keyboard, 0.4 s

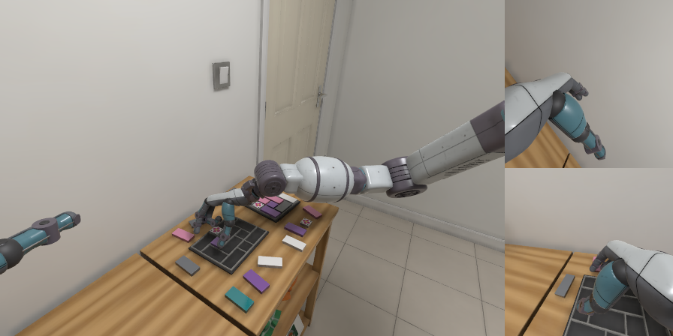R -121 532 583, -33 82 -47, -82 0 57, 50, tips 21 10 153, 21 106 155, 9 54 93. L -299 212 239, -5 9 99, 100 -8 6, 119, tips 21 13 152, 30 -130 154, 6 -130 154. Camera 596, 1 46 89, 100 -2 0

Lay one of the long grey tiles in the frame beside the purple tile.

R> a39 f7 s42 e2 z4
